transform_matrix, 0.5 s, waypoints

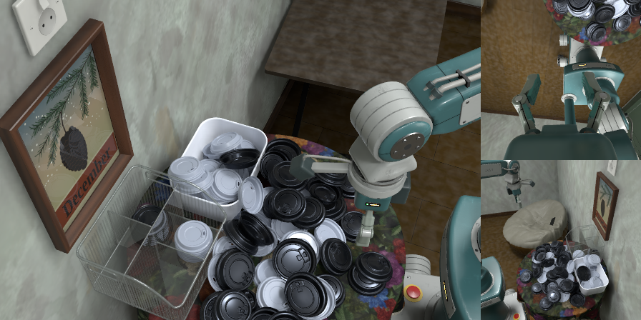R 344 194 431, -1 1 -100, 4 -100 -1, 51. Base. Camera 427 650 1121, 11 -61 -79, -98 -18 -1
matrix: 0.999 0.040 -0.006 0.344 0.040 -0.999 0.008 0.194 -0.005 -0.009 -1.000 0.431; gripper: 0.051
base: 0.000 0.000 0.000

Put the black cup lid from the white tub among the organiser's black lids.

matrix: 0.966 0.258 -0.027 0.438 0.259 -0.964 0.063 0.045 -0.010 -0.068 -0.998 0.337; gripper: 0.022
